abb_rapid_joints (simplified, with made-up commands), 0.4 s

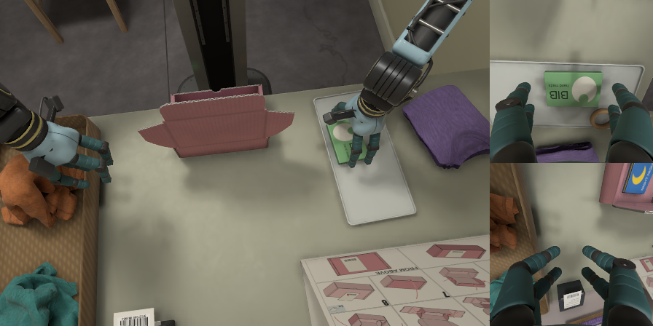R joints 93 68 -94 110 95 -71 -50, 482 -242 947, 17 26 -95, -4 97 25, 31, tips 18 -23 131, 19 24 131, -19 23 131, -19 -23 132. L joints 89 68 -108 112 82 -73 50, 425 292 838, 0 0 -100, -100 -8 0, 112, tips 19 66 131, 19 -66 131, -19 -67 131, -19 67 131. Torso joints 673. Base. Camera 694 28 1507, -33 2 -94, 12 99 -2
T_ROB_R: MoveAbsJ [92.6,68.5,-93.5,110.4,95.2,-71.3,-50.0], v10, fine, tool0;
T_ROB_R: g_MoveTo 30.9;
T_ROB_R: Set_thumb [18.5,-23.4,131.0];
T_ROB_R: Set_index [18.6,23.7,131.3];
T_ROB_R: Set_middle [-18.6,23.5,131.2];
T_ROB_R: Set_ring [-18.6,-23.1,131.6];
T_ROB_L: MoveAbsJ [89.2,67.7,-107.5,112.1,82.5,-73.0,50.2], v10, fine, tool0;
T_ROB_L: g_MoveTo 111.7;
T_ROB_L: Set_thumb [18.9,66.0,130.6];
T_ROB_L: Set_index [18.6,-66.4,131.3];
T_ROB_L: Set_middle [-18.6,-66.6,131.4];
T_ROB_L: Set_ring [-18.6,66.6,131.4];
Set_torso [672.9];
Set_base [0.0,0.0,0.0];

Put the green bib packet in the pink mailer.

T_ROB_R: MoveAbsJ [92.6,68.5,-93.5,110.5,95.1,-71.3,-49.9], v10, fine, tool0;
T_ROB_R: g_MoveTo 30.8;
T_ROB_R: Set_thumb [18.5,-23.3,131.7];
T_ROB_R: Set_index [18.6,23.4,131.2];
T_ROB_R: Set_middle [-18.6,23.8,131.3];
T_ROB_R: Set_ring [-18.6,-23.2,131.6];
T_ROB_L: MoveAbsJ [84.6,65.5,-109.1,109.3,79.2,-68.0,50.7], v100, fine, tool0;
T_ROB_L: Set_thumb [18.8,66.2,130.5];
T_ROB_L: Set_index [18.6,-66.3,131.4];
T_ROB_L: Set_middle [-18.6,-66.5,131.5];
T_ROB_L: Set_ring [-18.6,66.5,131.4];
Set_base [-0.2,0.0,0.0];
